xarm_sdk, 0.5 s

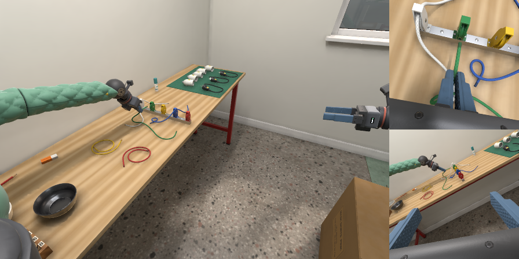R 859 -89 1065, 10 97 -20, 96 -15 -24, 110. L 827 741 874, 58 -1 -81, -1 -100 0, 5. Camera 141 45 1405, 72 38 -58, 46 -89 0
right.set_servo_cartesian([859.5, -89.1, 1065.0, -130.4, -71.9, 33.2])
right.set_gripper_position(850)
left.set_servo_cartesian([827.3, 740.8, 874.3, 179.9, -35.6, -0.3])
left.set_gripper_position(37)

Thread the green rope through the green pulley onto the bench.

right.set_servo_cartesian([859.2, -89.5, 1065.6, -130.4, -72.0, 33.1])
left.set_servo_cartesian([840.2, 739.5, 874.5, 180.1, -33.6, -0.2])
left.set_gripper_position(0)
